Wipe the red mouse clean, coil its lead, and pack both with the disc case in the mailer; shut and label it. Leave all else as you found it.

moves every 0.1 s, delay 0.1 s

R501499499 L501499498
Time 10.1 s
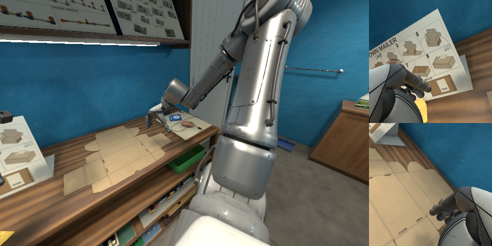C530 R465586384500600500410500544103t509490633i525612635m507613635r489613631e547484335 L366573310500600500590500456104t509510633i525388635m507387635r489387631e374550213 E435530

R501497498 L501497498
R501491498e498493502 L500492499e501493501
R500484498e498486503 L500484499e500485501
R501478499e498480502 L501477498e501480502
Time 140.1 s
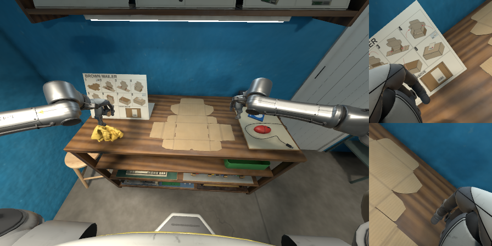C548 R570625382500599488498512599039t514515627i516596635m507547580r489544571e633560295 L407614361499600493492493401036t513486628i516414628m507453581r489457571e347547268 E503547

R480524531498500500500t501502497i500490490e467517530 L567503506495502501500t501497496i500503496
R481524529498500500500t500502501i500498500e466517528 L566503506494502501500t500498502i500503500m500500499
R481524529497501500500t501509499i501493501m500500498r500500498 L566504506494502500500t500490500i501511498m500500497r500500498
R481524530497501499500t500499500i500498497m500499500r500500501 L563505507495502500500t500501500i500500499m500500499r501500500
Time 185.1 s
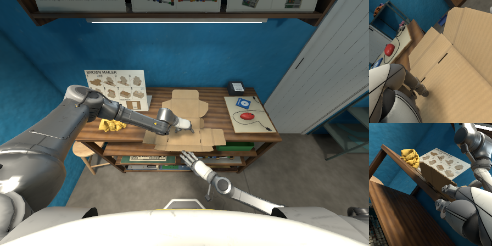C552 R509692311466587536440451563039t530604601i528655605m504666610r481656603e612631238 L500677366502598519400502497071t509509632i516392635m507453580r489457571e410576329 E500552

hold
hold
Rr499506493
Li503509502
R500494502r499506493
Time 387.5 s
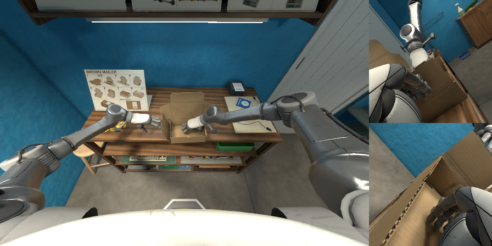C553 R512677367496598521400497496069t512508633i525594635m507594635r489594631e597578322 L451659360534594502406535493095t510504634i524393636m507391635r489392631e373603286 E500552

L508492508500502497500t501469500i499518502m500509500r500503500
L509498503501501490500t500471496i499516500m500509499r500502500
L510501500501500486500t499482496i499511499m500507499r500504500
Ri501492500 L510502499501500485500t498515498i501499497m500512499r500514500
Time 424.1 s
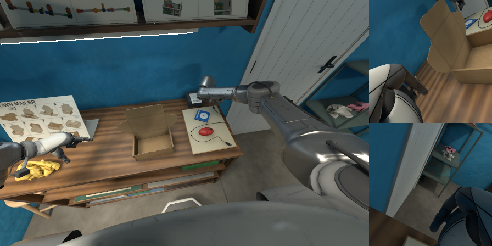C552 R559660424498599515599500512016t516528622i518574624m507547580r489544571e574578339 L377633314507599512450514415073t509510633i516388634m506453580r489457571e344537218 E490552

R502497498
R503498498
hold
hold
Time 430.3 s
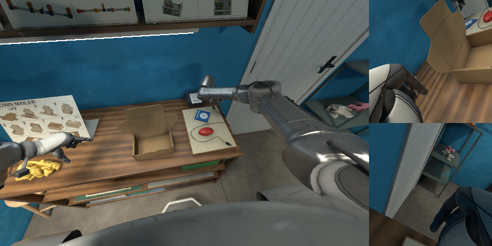C552 R559659423498599515599500512016t516528622i518574624m507547580r489544571e575577339 L377633314507599512450514415073t509510633i516388634m506453580r489457571e344537218 E490552

R501532494
R501527496
R501522497
R501518498
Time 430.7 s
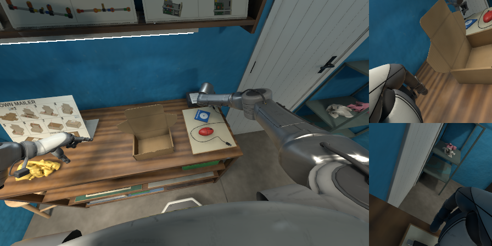C552 R559671422498599515599500511016t516528622i518574624m507547580r489544571e570585337 L377633314507599512450514415073t509510633i516388634m506453580r489457571e344537218 E490552

R501509499
R501502498
hold
hold
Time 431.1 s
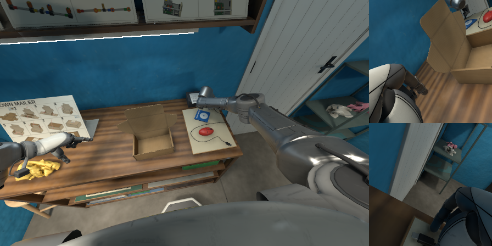C552 R559676422498599515599500512016t516528622i518573624m507547580r489544571e567589336 L377633314507599512450514415073t509510633i516388634m506453580r489457571e344537218 E490552

hold
hold
R501500499
R501501499i500501500
hold
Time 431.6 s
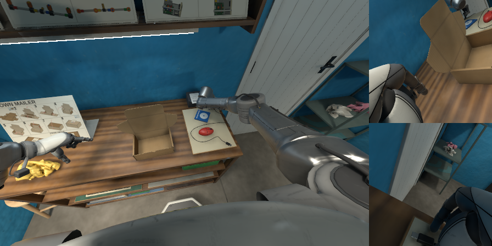C552 R559676422498599515599500512016t516528622i518573623m507547580r489544571e566589336 L377633314507599512450514415073t509510633i516388634m506453580r489457571e344537218 E490552

hold
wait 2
Rt500504501i500497501
Ri500496501
Rt500505500
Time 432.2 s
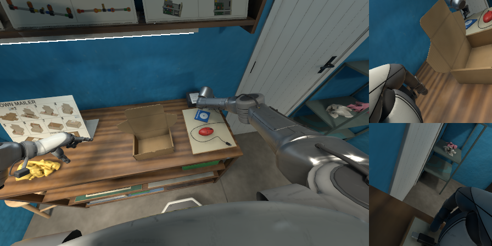C552 R559677422498599515599500511015t516528622i518573623m507547580r489544571e566589336 L377633314507599512450514415073t509510633i516388634m506453580r489457571e344537218 E490552

Rt501505500i501495500
Rt501506500i501495500
Rt501505500i501495500
Rt501505500i500495500
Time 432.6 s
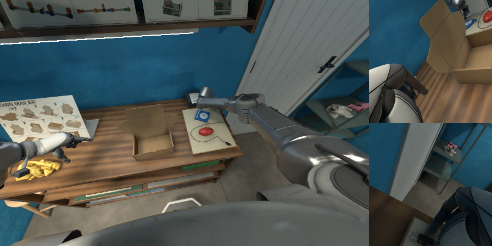C552 R559676422498599515599500511006t517535622i519568624m507547580r489544571e566589336 L377633314507599512450514415073t509510633i516388634m506453580r489457571e344537218 E490552

Rt501505500i500495500
Rt501505500i500496500
Rt500502499i500498499
Rt500506497i501494497m500500498r500500498
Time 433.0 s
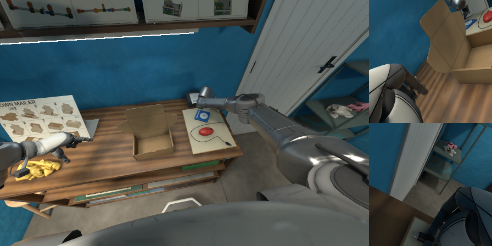C552 R559676422498599515599500512000t518539623i519564624m507547580r489544571e566589336 L377633314507599512450514415073t509510633i516388634m506453580r489457571e344537218 E490552

Rt501510496i502490495m500500496r500500497
Rt501511496i502489495r500500497
Rt501511496m500500497r500500497
Rt501510496m500500497r500500497
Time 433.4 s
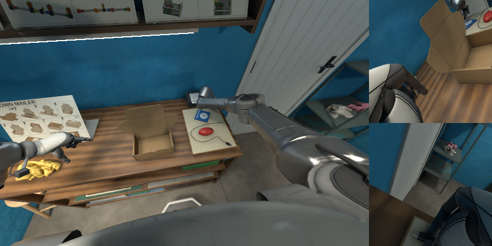C552 R559677422498599515599500512000t518540622i519563623m507547577r489544568e566589336 L377633314507599512450514415073t509510633i516388634m506453580r489457571e344537218 E490552

Rt501510496m500500497r500500497
Rt501510497m500500497r500501497
Rt501510497m500500497r500501497
Rt501510497m500500497r500501497
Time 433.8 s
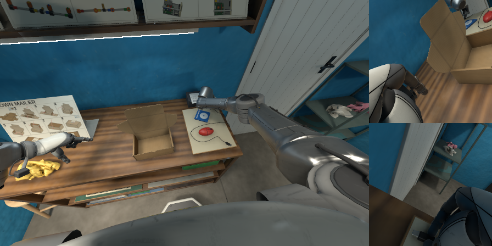C552 R559677422498599515599500512000t518540622i519563623m507547573r489544565e566589336 L377633314507599512450514415073t509510633i516388634m506453580r489457571e344537218 E490552

Rt501510496m500500497r500501497
Rt501510496m500501497
Rt501510496r500501498
Rt500506498i501494498r500501499
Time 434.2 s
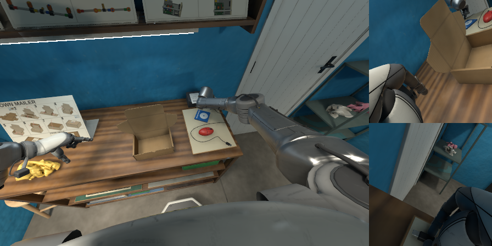C552 R559677422498599515599500512000t518541622i519563623m507547569r489545561e566589336 L377633314507599512450514415073t509510633i516388634m506453580r489457571e344537218 E490552

Rt500504499i501496499m500501499
Rt500504499m500501500
Rt500505498i501495498
Rt500506498i500494498
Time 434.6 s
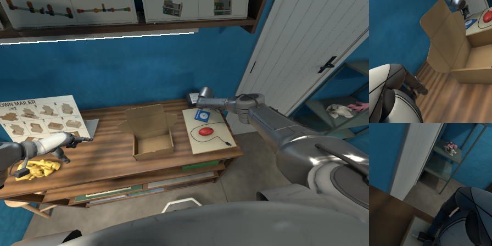C552 R559677422498599515599500512000t518540622i519564623m507549568r489546560e566589336 L377633314507599512450514415073t509510633i516388634m506453580r489457571e344537218 E490552

Rt500508497i501492497
Rt500508497
Rt501510496i502491496
Rt501511496i502490495
